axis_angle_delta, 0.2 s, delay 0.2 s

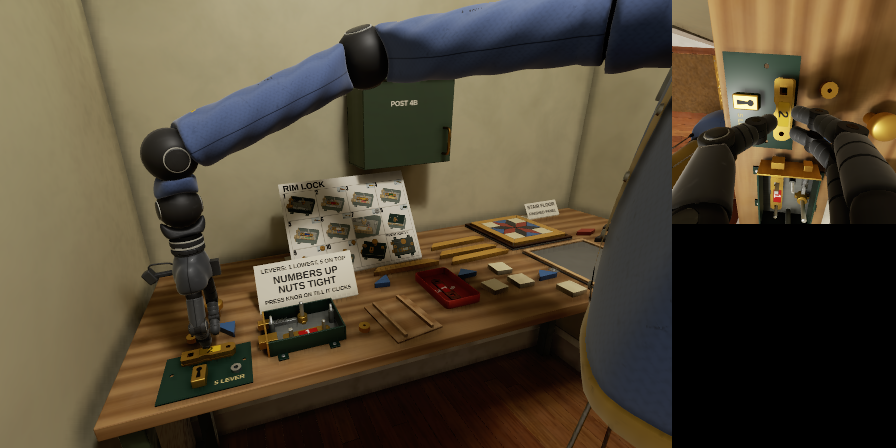R 756 211 62, -5 2 -100, 86 -51 -5, 16, tips 0 -20 177, 15 19 178, -15 19 178. Base. Camera 160 427 484, 66 -68 -34, -73 -68 -5

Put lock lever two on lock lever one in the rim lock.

position: 0.0 0.2 -1.9; rotation: 0.68 -0.70 -0.18 0.1; gripper: 1.6; thumb: 0.0 0.0 0.0; index: 0.0 -0.1 0.0; middle: 0.0 0.1 0.0
base: 0.0 0.0 0.0
